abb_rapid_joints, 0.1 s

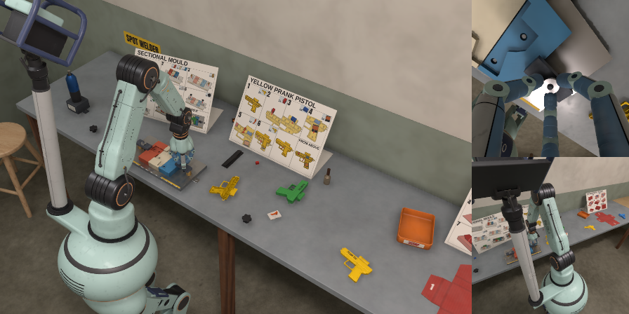R joints -7 20 125 0 26 83, 368 51 66, 0 2 -100, 24 -97 -2, 19, tips 0 -18 146, 16 8 147, -14 8 147. Torso joints 254. Base. Camera -675 -955 1444, 59 42 -68, 58 -82 0
MoveAbsJ [-6.8,19.5,124.9,-0.1,26.5,82.9], vmax, fine, tool0;
g_MoveTo 18.9;
Set_thumb [0.0,-18.5,146.4];
Set_index [15.8,8.3,147.0];
Set_middle [-13.8,8.1,146.5];
Set_torso [253.9];
Set_base [0.0,0.0,0.0];

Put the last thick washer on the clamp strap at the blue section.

MoveAbsJ [-6.7,19.6,124.9,-0.1,26.4,82.8], vmax, fine, tool0;
g_MoveTo 27.6;
Set_thumb [0.0,-23.5,146.3];
Set_index [19.8,10.9,146.9];
Set_middle [-19.4,11.2,146.5];
